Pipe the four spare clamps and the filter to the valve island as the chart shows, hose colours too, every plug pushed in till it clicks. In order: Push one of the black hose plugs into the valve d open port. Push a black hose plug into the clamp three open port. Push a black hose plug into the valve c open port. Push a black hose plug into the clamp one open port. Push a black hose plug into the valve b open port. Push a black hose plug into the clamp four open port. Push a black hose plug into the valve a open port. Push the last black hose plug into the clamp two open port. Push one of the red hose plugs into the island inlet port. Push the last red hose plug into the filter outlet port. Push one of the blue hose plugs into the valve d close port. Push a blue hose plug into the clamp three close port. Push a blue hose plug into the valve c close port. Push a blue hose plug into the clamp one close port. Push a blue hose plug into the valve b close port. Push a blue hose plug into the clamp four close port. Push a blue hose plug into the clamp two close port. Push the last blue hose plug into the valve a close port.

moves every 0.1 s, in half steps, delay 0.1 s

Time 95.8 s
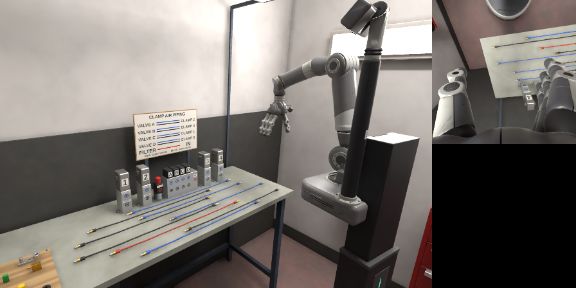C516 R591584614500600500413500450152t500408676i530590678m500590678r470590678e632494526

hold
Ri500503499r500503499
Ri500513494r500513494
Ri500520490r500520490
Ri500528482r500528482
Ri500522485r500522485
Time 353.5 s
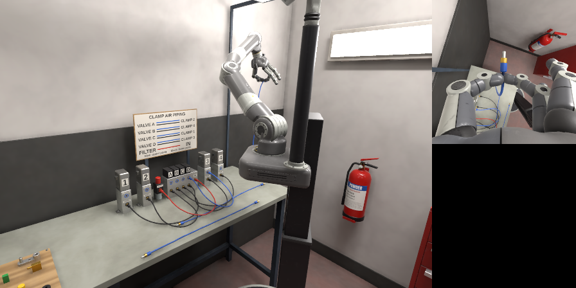C516 R582515687536588532580488442000t500487658i530594677m500508662r470594677e519504589

hold
hold
hold
hold
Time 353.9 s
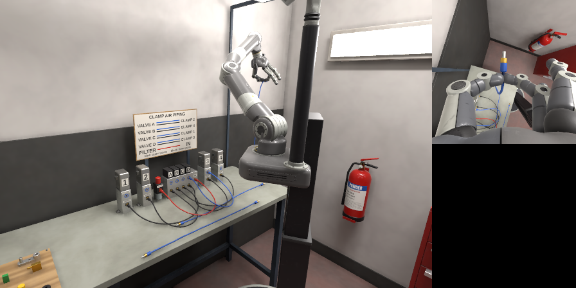C516 R582515687536588532580488442000t500487658i530594677m500508662r470594677e519504589

hold
hold
R487504488500490500500
R471510478500480500500
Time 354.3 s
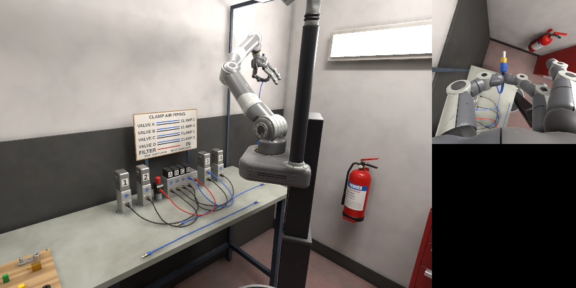C516 R582515686535588533582488444000t500487658i530594676m500508662r470594677e517504587

R452514467500470500500
R440522458500462500500
R430532449498456500500
R422538441498454500500e447478403
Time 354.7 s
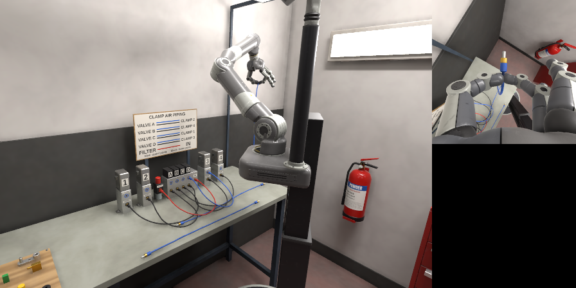C516 R568521678524588542595488470000t500487658i530594676m500508662r470594677e505499570

R419544436498456500500e451484402
R417546436496460501500
R419548437496462499500
R423552437496466499500
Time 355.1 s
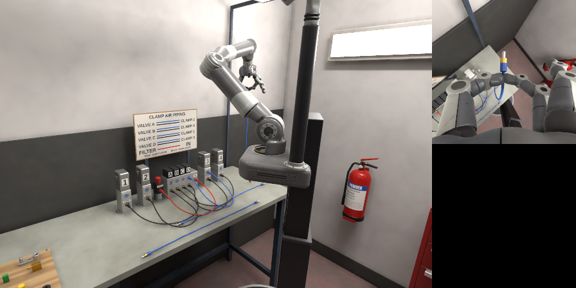C516 R549531663510588547599487503000t500488658i530594676m500508662r470594677e495495548

R423554435494470501500
R423554435494472499500
R425556436494474499500e478512425
R425558436494476499500
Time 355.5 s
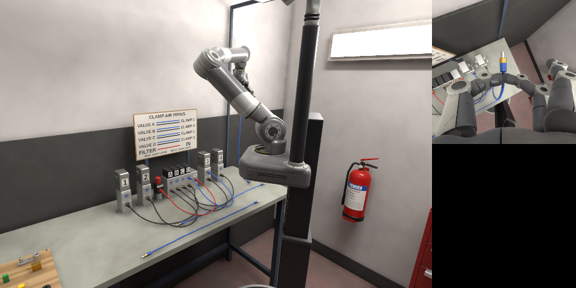C516 R532543649500589545596487525000t500488658i530594676m500508662r470594677e490497529

R425558436494476499500
R427560438496478499500
R431566437496480499500
R432570439496480501500t500521485m500466471
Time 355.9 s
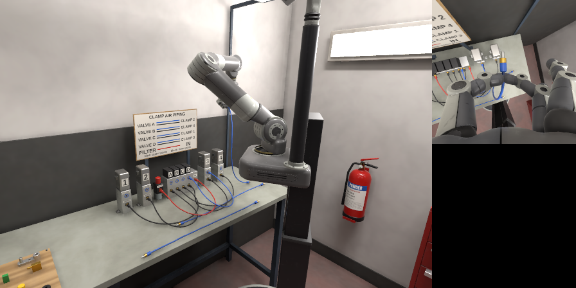C516 R515558634494590542590487542000t500488658i530594676m500508662r470594677e486502512

R434572440496482501500t500519487i500499500m500469475r500499500
R438574442496484499500t500517489m500471478
R439576443498486498500t500514491i500496502m500476483r500497501
R441580443498488500500t500511493i500498501m500480486e486550442
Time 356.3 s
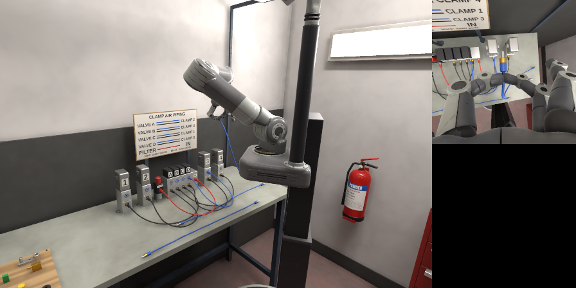C516 R501574621489591540584487553000t500488658i530592677m500508663r470593677e484509498

R445582444498490500500t500512492i500500501m500478484r500499500
R446584448498490500500t500514491i500502499m500475482r500502499
R448586450498492500500t500516489i500503499m500472478
R452590449500494500500t500518487m500469475
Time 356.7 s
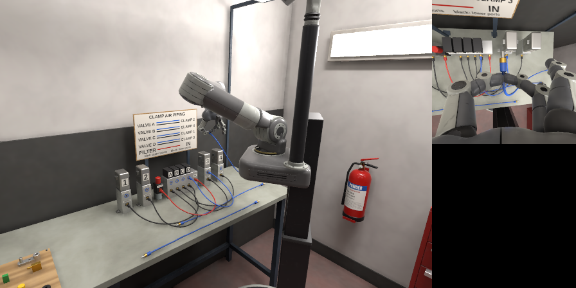C516 R489594609486591538580487559000t500488658i530593677m500508663r470593677e482522486

R455592450502494500500t500520486m500467472
R455592450504494499500t500522484m500464469
R457594454505494497500e506594440
R460596457507494496500e512604440
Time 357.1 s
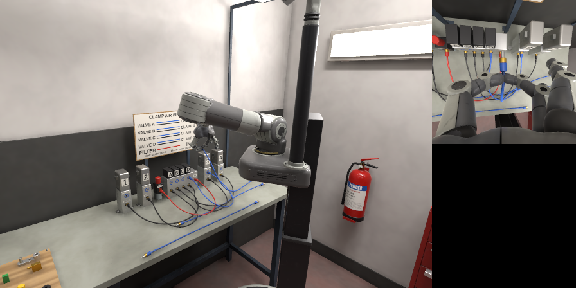C516 R478615598487591540577484562000t500488659i530594677m500508663r470594677e482541472

R463600461511496494500r500501500e523616436
R468602464514496491500
R475606470520496490500
R479608480524496487500t500522483
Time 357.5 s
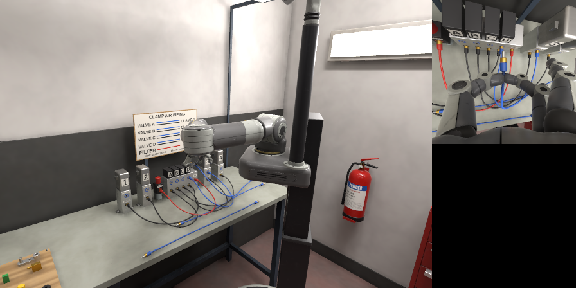C516 R471638591492586550573471561000t500488659i530594677m500508663r470595677e490568458

R478604492520496488500
R477594505516498490500e522566495
R477572515509498494500e490514512
R477544517m500463467e474488522
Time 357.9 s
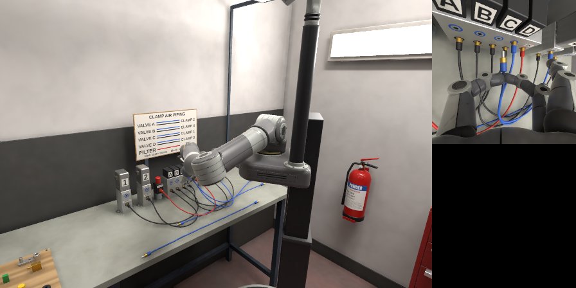C516 R467658591498580560569458558000t500489659i530594677m500508663r470595677e495584456

R486520513500500500500e479486517
Re493496506
Rt500521485m500465470r500499500
Rt500518488i500496501m500469475r500496501
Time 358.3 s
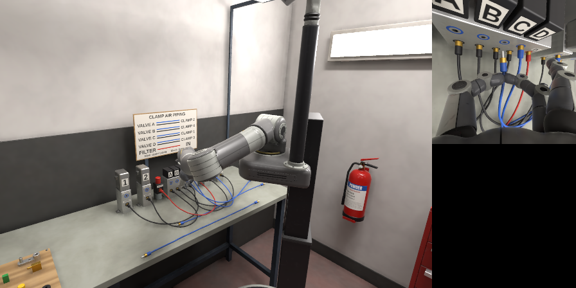C516 R465661593498580560569458558000t500489659i530594677m500508663r470594677e492583459

R500500500t500515490i500494502m500473480r500494502
Rt500512493m500478485
Rt500511493i500499500r500499500
Ri500503499r500502499
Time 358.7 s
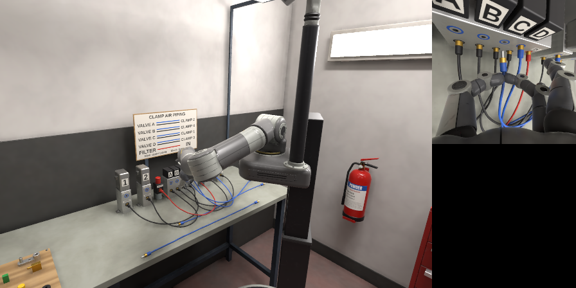C516 R465661593498580560569458558000t500488659i530589678m500509664r470589678e492583459

Rr500504499
Ri500504499r500504499
hold
hold
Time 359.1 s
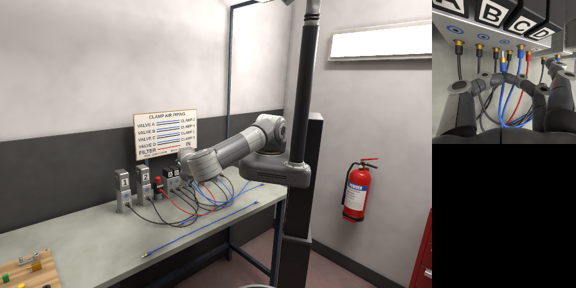C516 R465661593498580560569458558000t500488659i530594677m500509664r470594677e492583459

hold
R497500505502504502500
R493500508502508502500
R492502510502510502500r500501499
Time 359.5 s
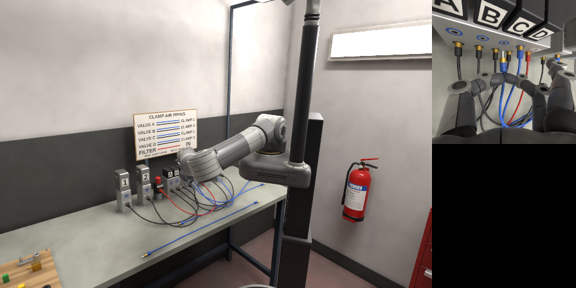C516 R464661594499579561571458556000t500488659i530594677m500509664r470594677e492583459

R490502510502508502500
R490500512502506502500
R488500513
R488500513500502500500
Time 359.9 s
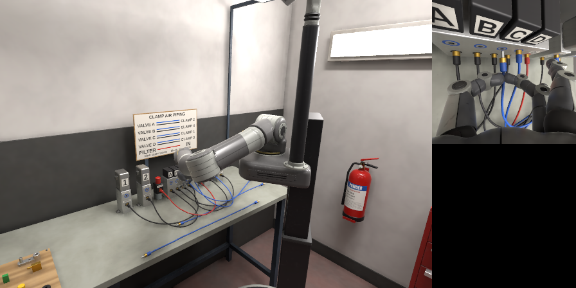C516 R462661597501578562575458551000t500488659i530594677m500509664r470594676e490584462

R490500512
R490500512
R489500517t500514491i500501499m500475481
R488500521t500516489m500472478
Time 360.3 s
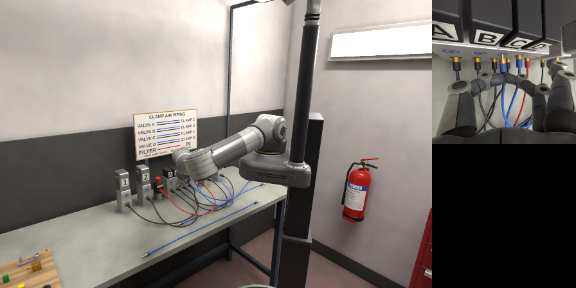C516 R461662599502578562575458551000t500488659i530594677m500509664r470595676e488584464

R489498523t500518488m500469475
R487498523t500519486m500466472
R484498522t500521485m500464469
R484498522t500522484m500463467
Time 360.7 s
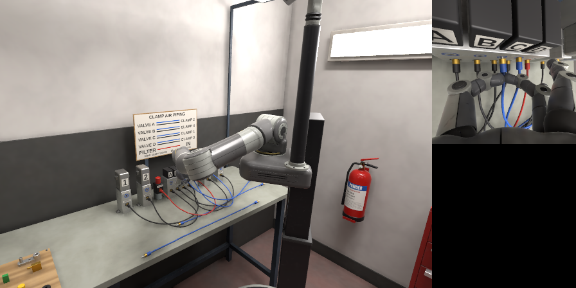C516 R459661600502578562574458552000t500489658i530595676m500509663r470595676e487584466

hold
R492500512m500463468
R497500507
R500500502
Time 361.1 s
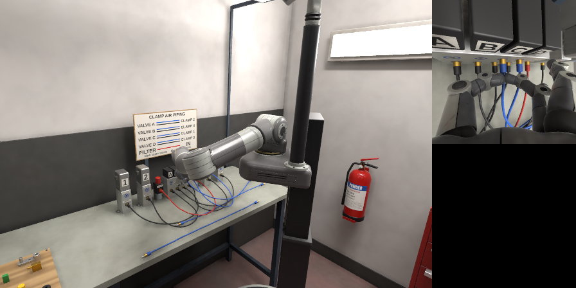C516 R459661600502578562575458551000t500489658i530595676m500509663r470595676e487584465

R503500497
R503500497
hold
R502500500t500519486i500498501m500466472r500498501
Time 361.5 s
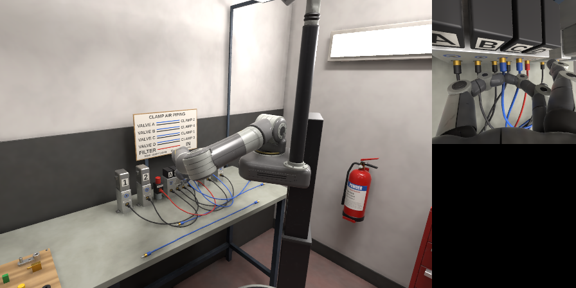C516 R460661599502578562575458551000t500489658i530595676m500508663r470595676e487584465

Rt500516489i500493503m500471477r500493503
Rt500514491m500473481
Rt500509493i500504498m500481485r500504498
Rt500499497i500521490m500497493r500517492
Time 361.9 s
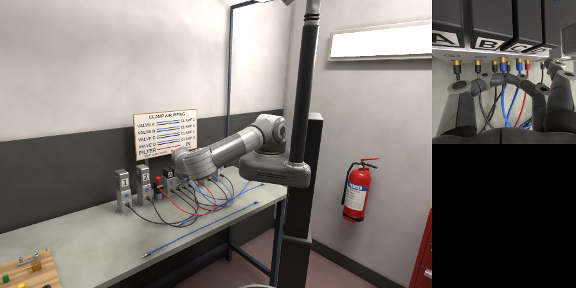C516 R460661599502578562575458551000t500488659i530590678m500509664r470590678e487584464

Rt500491499i500531482m500509496r500525487
Rt500490500i500520488m500511497r500528482
Rt500491500i500514489m500511498r500519487
Rt500496500i500509492m500506500r500512490
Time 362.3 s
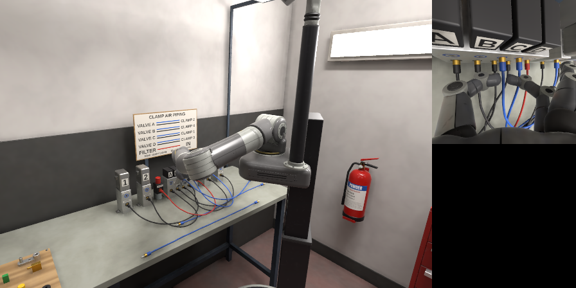C516 R460661599502578562575458551015t500480658i530617663m500518660r470620661e488584464

Rt500499500m500501500
hold
Ri500502499r500505496
Rr500505496
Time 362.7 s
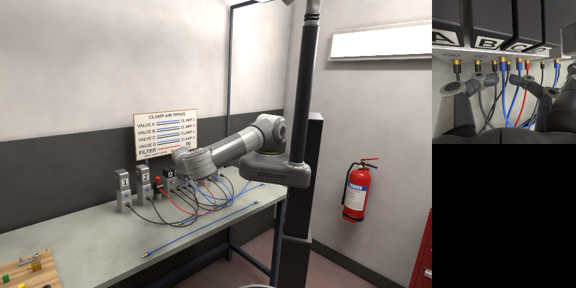C516 R460661599502578562575458551017t500479657i530625657m500519660r470620661e488584464

hold
R500498498
R502488489
R505474476
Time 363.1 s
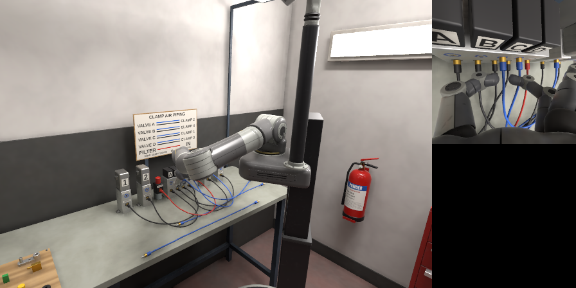C516 R460660598502578562575458551017t500479658i530625657m500519660r470625657e488583463

R521466463500502500500
R543464460498504500500
R574476494497514503500
R598490536495526507500e480494521
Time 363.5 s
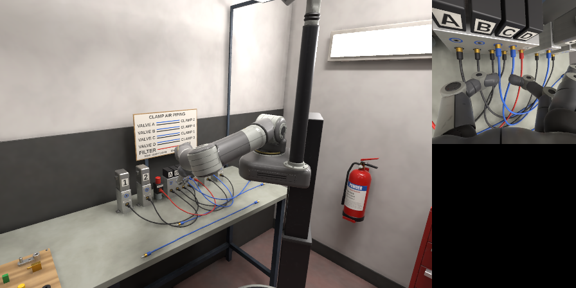C516 R470653592504579561578459548017t500479658i530625657m500519660r470625657e492576457

R604498564495532507500
R603500572495532507500
R603500572496532509500
R601500572498532509500e445510587
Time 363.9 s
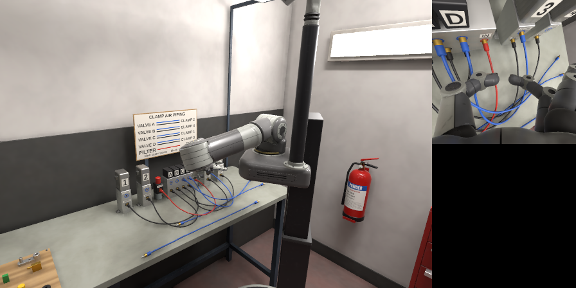C516 R493653607513581557590467528017t500479658i530625657m500519660r470625657e481576471

R601500572498532509500e449516597
R601498572498532509500
R601498572500532508500
R601500572502532508500
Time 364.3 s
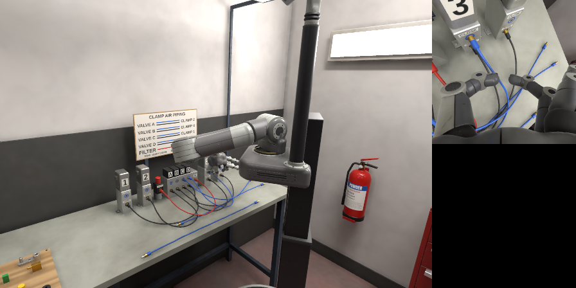C516 R516653623520584551596473505017t500479658i530625657m500519660r470625657e470579496

R601500571502532508500
R601500571500532508500e483512632
R601500571502530508500
R599506571504530509500
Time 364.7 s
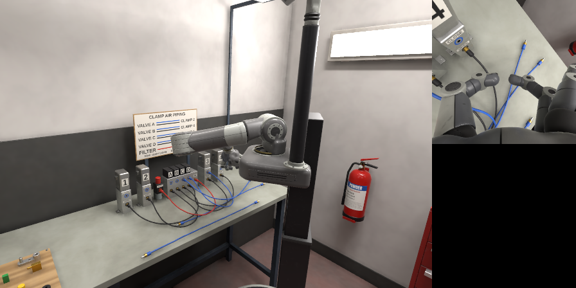C516 R539653639527585545596480481017t500479658i530625657m500519660r470625657e466581526

R594526568504530509500
R587546561504528507500
R570564549503522505500e534552581
R548570535503516503500e534558554
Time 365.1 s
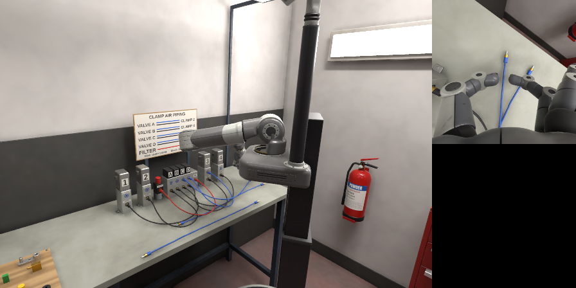C516 R558663653530586541591486461017t500479658i530625657m500519660r470625657e472587552

R531560522502510502500
R519546512502506502500
R508526507
hold
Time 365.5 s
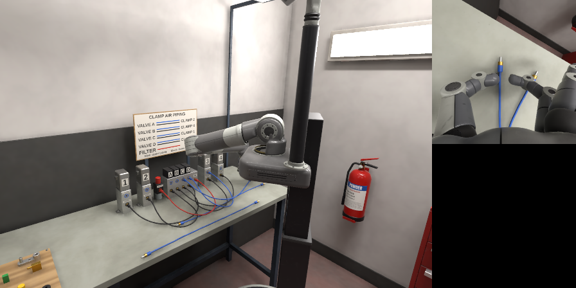C516 R564673656531586539589488456017t500479658i530625657m500519660r470625657e476594558

hold
hold
R498522498
R498544498
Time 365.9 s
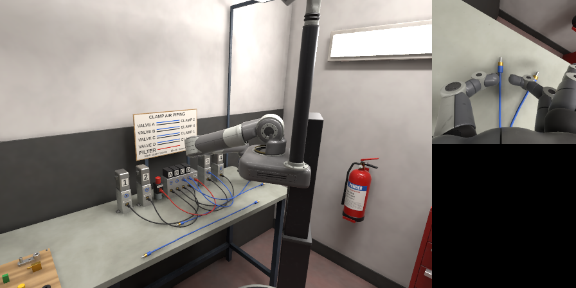C516 R563675656531586540589488456017t500479658i530625657m500519660r470625657e477595557

R498546500
R498538500
R500530500
R500522500e507520492
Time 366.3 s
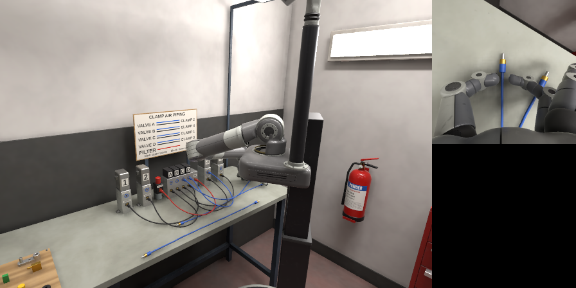C516 R563684656531586540589488456017t500479658i530625657m500519660r470625657e478600557

hold
hold
Rt500503501m500496500
R500506498
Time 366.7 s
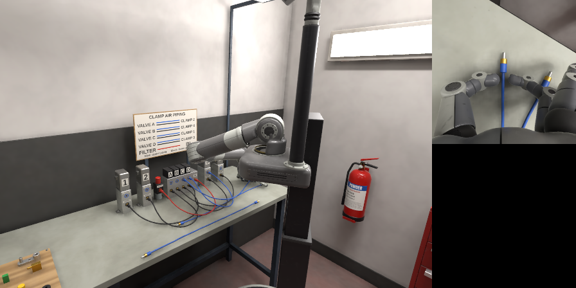C516 R563685656531586540589488456015t500480656i530625657m500519660r470625657e479602556

Rm500496500
Rt500503501m500495500
Rt500502502
Rt500502502m500495501
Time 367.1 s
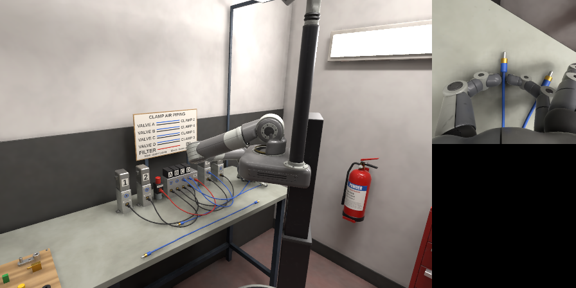C516 R563685656531586540589488456006t500484656i530625657m500513660r470625657e479602556

Rt500502501m500495500
Rt500503501m500495500
Rt500503501m500495500
Rt500503501m500495500
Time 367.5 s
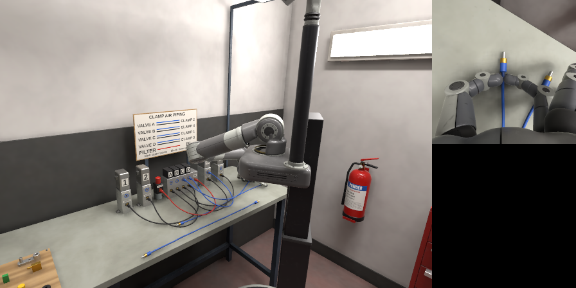C516 R563685656531586540589488456000t500486657i530625657m500509661r470625657e479602556

Rt500504501m500497499
Rt500507497i500498502m500487492r500498502
Rt500514491i500495504m500475481r500495505
Rt500520486i500491507m500466472r500492506
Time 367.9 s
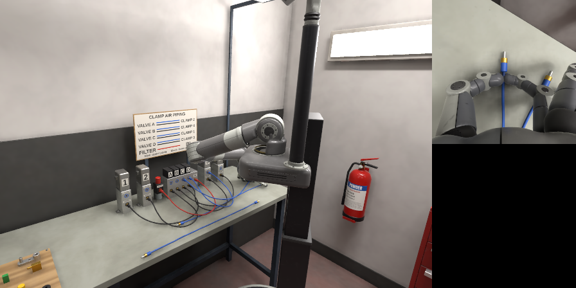C516 R563685656531586540589488456000t500487657i530623659m500508661r470623658e479602556

R502500500i500492507r500492507
R502490500i500492506r500492506
R500474502i500492506m500466472r500492506
R500458500t500520486i500492505r500492506
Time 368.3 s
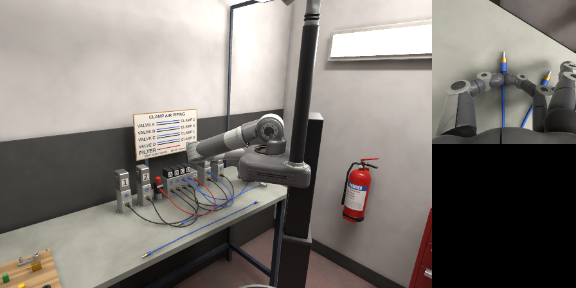C516 R563682656531586540589488456000t500488657i530613667m500508662r470611668e478600556

R502454500t500518488i500492505m500469475r500496503
R500458500t500515491i500492505m500473480r500498501
R502470500t500513492i500492505m500476483
R498486500t500510494i500492505m500480487
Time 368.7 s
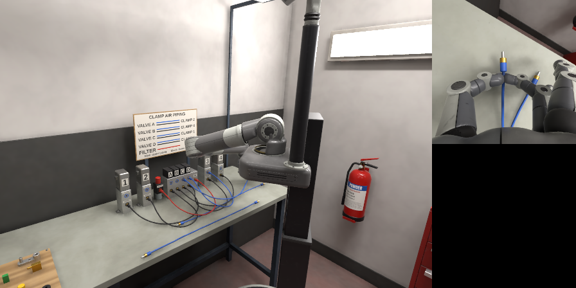C516 R563673656531586540589488456000t500488658i530603673m500508662r470605672e476594557

Ri500495502r500498501
Ri500498501r500497502
hold
Ri500498501r500498501
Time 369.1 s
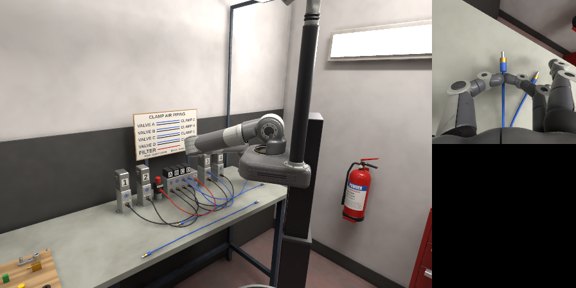C516 R563673656531586540589488456000t500488658i530599675m500508663r470603673e476594557

R495486495i500499500r500501499
R481460486500498498500e482478475
R463438471500494498500i500499500r500499500e474466456
R448426458500490498500t500512493i500498501m500478485r500497501
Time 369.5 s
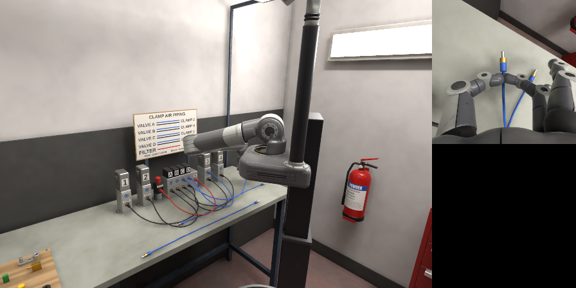C516 R559665653531586541590487458000t500488658i530597675m500508663r470603673e472589552

R435432446499486496500i500497501
R424450439499484494500t500514492m500475482r500496502
R414472432499484494500t500516490m500472479r500495502
R409490429499484496500t500517488m500470476e492484375
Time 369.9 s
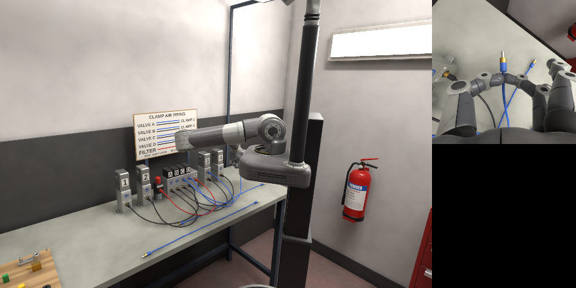C516 R542653640529585544594484469000t500488658i530594676m500508663r470598675e466580529

R409498429499482496500t500519487m500467473e504494372
R411502429499482494500t500521485m500465470r500498501
R409502429499482496500
R409502429499482496500t500522484m500464469
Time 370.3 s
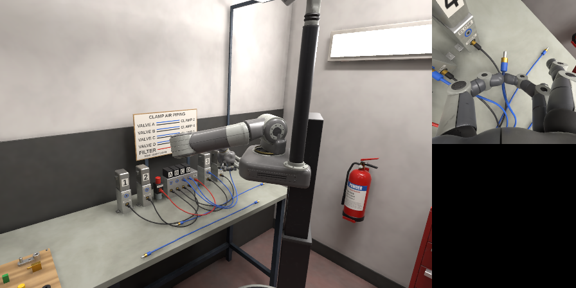C516 R522653624525584548597481482000t500488658i530594676m500508662r470595676e469578500

R409502429499482496500
R409502429499482496500t500521485m500466471r500499500e541488397
R409500429499484496500t500518488i500496502m500470477r500496501e545490405
R411500429499484496500t500515490m500474481
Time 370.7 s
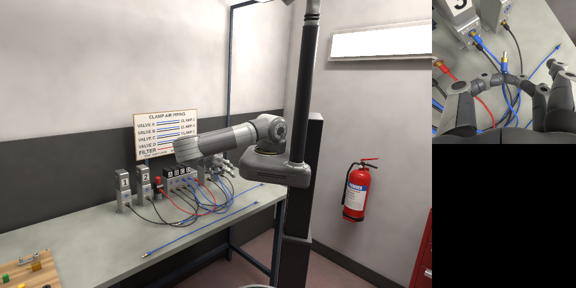C516 R501653608521583552597478495000t500488659i530594677m500508662r470593677e478575476

R411502429499482496500t500517488i500498501m500471477r500499500
R410502431501482496500m500471478
R410500431501482496500t500514491i500499500m500475483r500499501e549502441
R409500429501482496500t500511493i500499500m500480486r500499501
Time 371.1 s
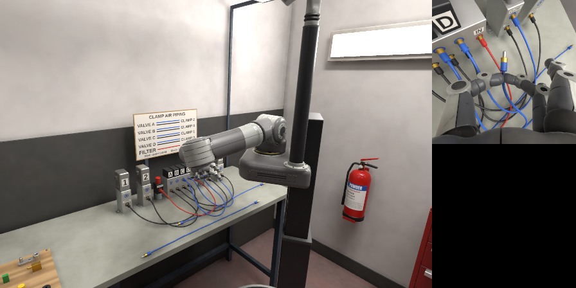C516 R481653592517582555596474509000t500488659i530591678m500508663r470592677e489573460

R409502429501482496500i500501499r500501500
R409502429501482496500t500512492i500503499r500502499
R411500429501482496500m500479486r500503499
R411500429502482498500
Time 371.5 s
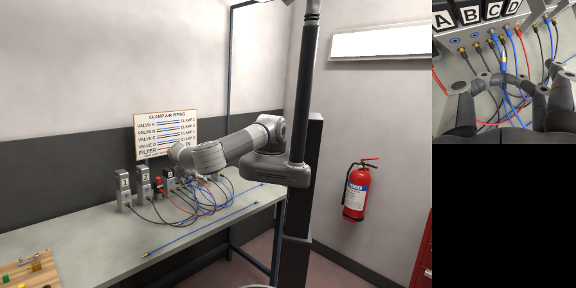C516 R460653576512580559593470521000t500487659i530593677m500508663r470593677e498574451

R410500431502482498500i500501499e523512483
R410502431501482496500e518514488
R409502429501482496500t500513491m500478484e512508491
R411500429502482498500t500512492i500501500m500479486e505506497
